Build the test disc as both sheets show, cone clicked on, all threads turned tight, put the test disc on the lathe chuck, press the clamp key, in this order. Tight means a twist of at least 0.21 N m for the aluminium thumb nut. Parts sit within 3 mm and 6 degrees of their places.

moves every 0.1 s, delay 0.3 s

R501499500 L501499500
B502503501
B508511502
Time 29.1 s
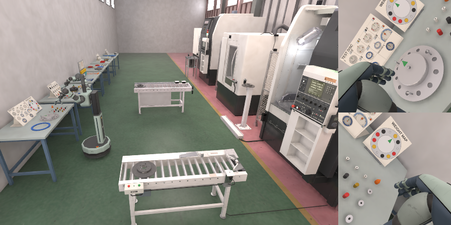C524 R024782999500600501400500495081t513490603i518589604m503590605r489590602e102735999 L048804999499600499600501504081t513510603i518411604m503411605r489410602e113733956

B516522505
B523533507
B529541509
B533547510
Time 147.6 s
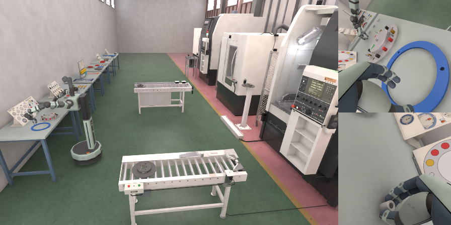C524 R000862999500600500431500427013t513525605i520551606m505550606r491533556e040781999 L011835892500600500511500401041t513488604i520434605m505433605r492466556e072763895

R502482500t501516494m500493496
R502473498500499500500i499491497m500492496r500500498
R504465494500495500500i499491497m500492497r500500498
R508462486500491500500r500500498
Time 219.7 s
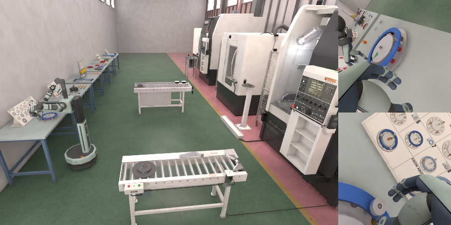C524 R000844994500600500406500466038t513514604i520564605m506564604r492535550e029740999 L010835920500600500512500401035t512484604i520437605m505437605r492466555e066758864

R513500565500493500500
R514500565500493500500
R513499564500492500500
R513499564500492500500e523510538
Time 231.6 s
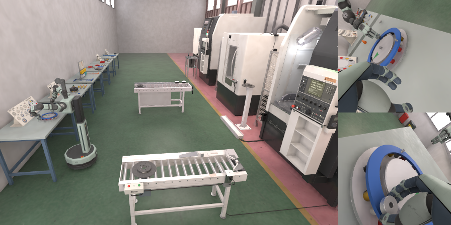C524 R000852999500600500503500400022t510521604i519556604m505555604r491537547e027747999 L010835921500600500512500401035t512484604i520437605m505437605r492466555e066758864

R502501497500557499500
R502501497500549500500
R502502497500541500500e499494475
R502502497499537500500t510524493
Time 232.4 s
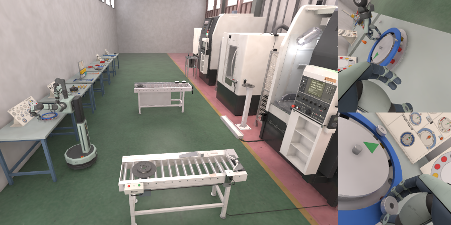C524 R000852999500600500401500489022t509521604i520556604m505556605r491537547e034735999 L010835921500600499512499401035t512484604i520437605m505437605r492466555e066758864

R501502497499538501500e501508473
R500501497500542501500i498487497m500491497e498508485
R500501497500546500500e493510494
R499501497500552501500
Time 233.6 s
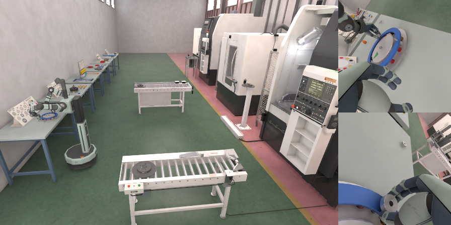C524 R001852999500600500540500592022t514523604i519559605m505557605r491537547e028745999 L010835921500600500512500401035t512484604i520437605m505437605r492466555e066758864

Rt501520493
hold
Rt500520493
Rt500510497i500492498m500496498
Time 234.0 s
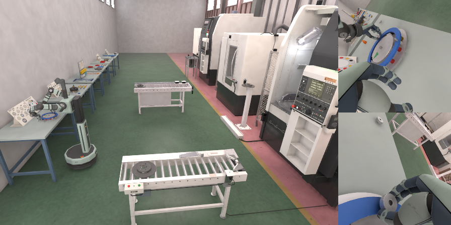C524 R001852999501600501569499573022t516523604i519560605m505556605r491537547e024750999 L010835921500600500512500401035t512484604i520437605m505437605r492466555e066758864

R500500501499499501500t501500500i500499500m500499500
R500500501499498501500t501499500i500501500m500501500
R500500501500498500500
R500500501500493500500t500499500i500501500m500501500
R500500501500484500500m500501500
R500500501500471500500t500496500i499504500m500504500
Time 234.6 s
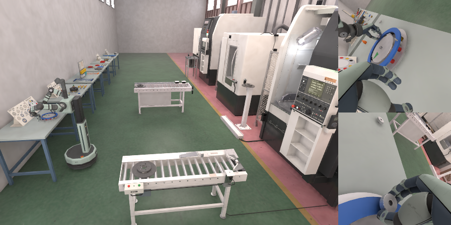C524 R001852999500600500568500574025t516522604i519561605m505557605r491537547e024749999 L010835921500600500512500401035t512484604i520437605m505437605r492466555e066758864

R501500501500457501500
R501499501500448501500m500503499
R501499501500444500500t500499500i500499500
R501500502500443500500m500499500
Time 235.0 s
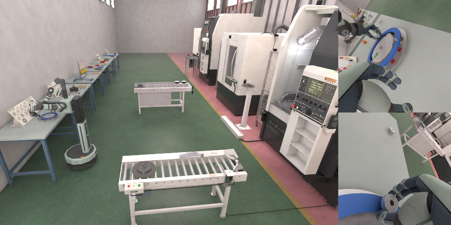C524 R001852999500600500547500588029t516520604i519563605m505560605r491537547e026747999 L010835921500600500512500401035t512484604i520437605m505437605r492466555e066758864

R500500502500443500500i501497500
R500499502500445500500t499499500m500499500r500499502
R500499501499450500500t498499500r500499504
R500500501499454500500r500499504
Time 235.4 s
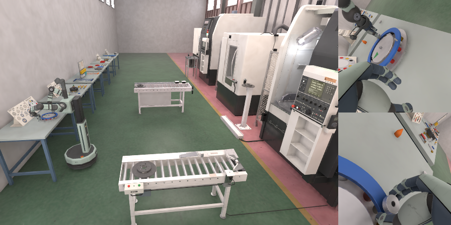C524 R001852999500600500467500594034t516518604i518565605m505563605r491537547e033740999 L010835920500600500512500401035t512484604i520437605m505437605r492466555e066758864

R500500501500460501500t498499500r500499505
R500499501500465501500t498499500i501500500m501501501
R500499501500467500500r501499504
R501499501499467500500
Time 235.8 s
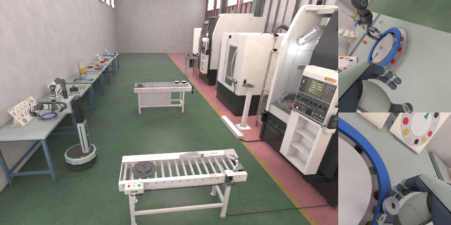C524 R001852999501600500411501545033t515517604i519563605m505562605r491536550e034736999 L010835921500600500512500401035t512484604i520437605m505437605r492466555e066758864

R501500501499466500500e513508562
R501500501500465500500e509507533
R500499500500464500500e505506518
R500498499500456500500
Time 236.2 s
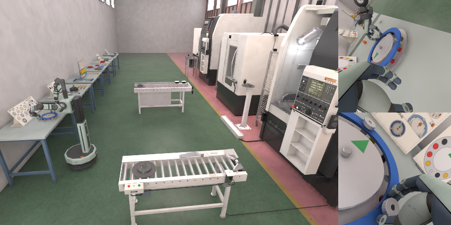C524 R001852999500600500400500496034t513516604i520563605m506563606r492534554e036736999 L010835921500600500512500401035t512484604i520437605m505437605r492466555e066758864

R501498500500447500500
R501499502499443501500
R501499502499442500500
R501500501500442500500
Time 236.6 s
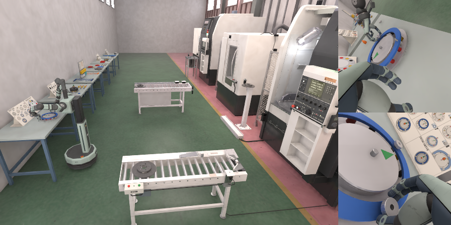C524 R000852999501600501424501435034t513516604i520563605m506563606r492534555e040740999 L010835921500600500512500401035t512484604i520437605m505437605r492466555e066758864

R501499499500442500500
R501499499500443500500
R502499500501443500500
R502499501501443500500
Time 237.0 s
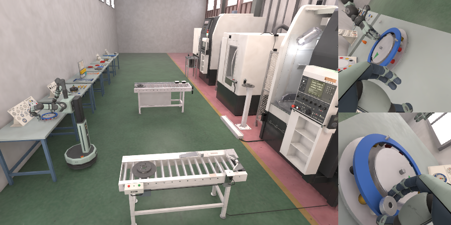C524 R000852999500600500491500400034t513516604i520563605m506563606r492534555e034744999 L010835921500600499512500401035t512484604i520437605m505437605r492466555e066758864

R501499500500443499500
R501500500500443499500
R502500500500445500500
R502499500500453500500
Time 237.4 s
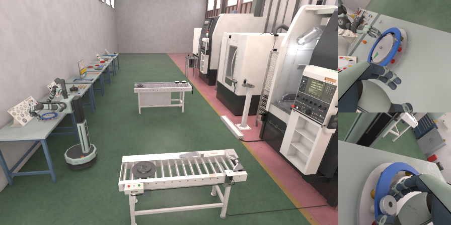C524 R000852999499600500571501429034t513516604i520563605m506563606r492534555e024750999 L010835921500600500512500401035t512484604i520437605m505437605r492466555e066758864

R501499500500464500500
R501500501500480500500
hold
hold
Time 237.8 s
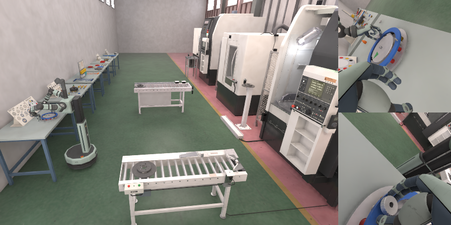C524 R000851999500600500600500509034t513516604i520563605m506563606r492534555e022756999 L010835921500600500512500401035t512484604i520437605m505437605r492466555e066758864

R501500502
hold
R502499500500501500500t500503500i500496500m500496500
R503499499500502500500t500507500i500495500m500494500
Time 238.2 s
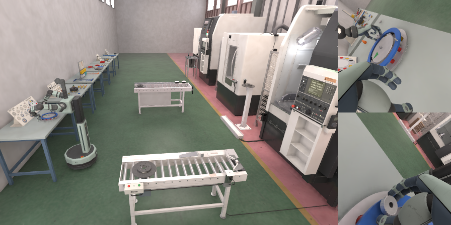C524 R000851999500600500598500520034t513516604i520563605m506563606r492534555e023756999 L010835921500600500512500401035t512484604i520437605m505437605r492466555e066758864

R503499500500502500500t500505500i500495500
R501500501500502500500t500504500i500494500m500494500
R501500501t500503499i499498499m500498499
Rt501512497i499494498m499494497r500500499
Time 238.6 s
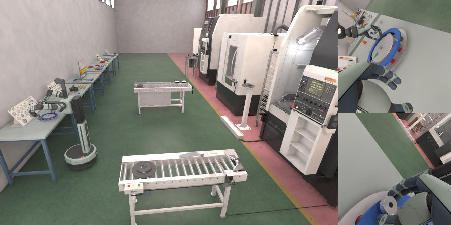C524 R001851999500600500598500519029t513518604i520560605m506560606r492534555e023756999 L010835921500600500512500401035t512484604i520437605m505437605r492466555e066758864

R501500500500507501500t502520494i498491497m499491496r500500497
R501499500500517500500t502523493i499489497m499490496
R501499501500531500500m500490496
R501499501500545501500i498488497r500500498
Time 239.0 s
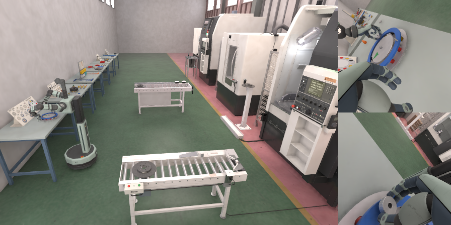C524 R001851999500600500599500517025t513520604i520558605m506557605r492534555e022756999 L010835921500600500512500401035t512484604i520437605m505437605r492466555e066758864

R502499501500553501500r500500498
R502499501499556500500t503518494i498490497m500492497r500500498
R502499500499557500500t503515496i499492498m500493498r500500498
R502499500500557500500t504518495i499491498r500500498
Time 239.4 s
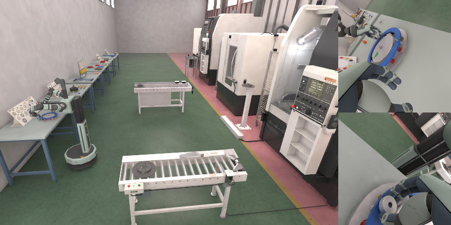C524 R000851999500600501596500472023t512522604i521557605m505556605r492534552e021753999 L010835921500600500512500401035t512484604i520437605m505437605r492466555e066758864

R502499500500557500500t504521493m499491497r500500498e523486539
R502499499500557500500t504523492i498490497m499490496r500501498
R502499499500556500500
R502500499500556500500i498490497m500491497
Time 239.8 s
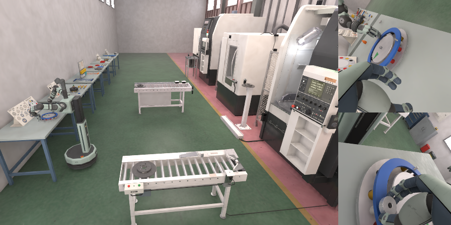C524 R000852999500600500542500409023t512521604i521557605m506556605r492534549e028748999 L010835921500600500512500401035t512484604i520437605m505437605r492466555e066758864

R502500498501557500500t505523493r499501499
R502500498501557500500
R502500498501552501500
R502500498501543501500
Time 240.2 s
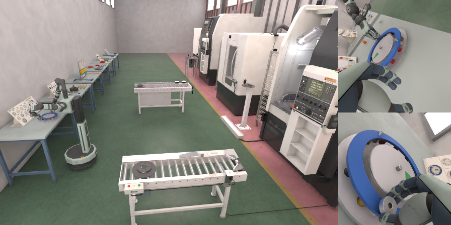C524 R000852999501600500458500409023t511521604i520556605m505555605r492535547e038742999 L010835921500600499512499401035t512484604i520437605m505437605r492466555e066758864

R502500498500538500500
R502500498500535500500
R502500498501533500500
R502500498501532500500
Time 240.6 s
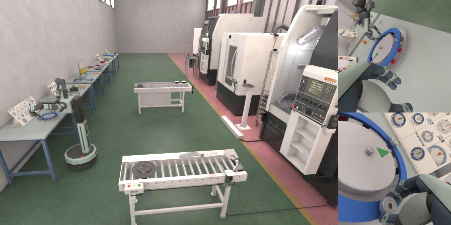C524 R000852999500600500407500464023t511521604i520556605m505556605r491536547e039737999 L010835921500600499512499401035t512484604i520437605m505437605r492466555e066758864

R501500498501532500500
R501500499501536500500e500508444
R501500499501541500500t507523492i498489497m500490496e499509466
R500500499501545500500
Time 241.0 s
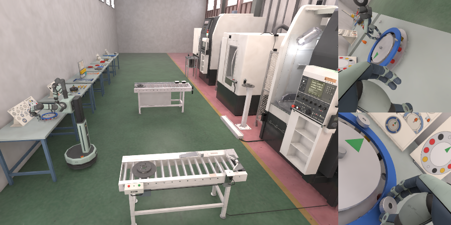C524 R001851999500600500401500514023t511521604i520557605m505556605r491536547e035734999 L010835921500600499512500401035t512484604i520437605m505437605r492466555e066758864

R500500499501550500500
R500500499501555501500
R500500499501557501500
R500499499500557500500
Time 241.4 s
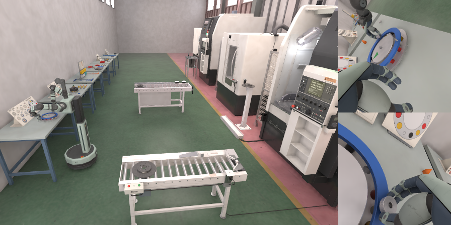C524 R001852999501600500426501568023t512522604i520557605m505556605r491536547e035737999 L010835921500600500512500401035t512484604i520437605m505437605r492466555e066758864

R500499499500557500500t504521493i498487496
R500500499500555500500
R500499500500546500500
R500499500500535499500
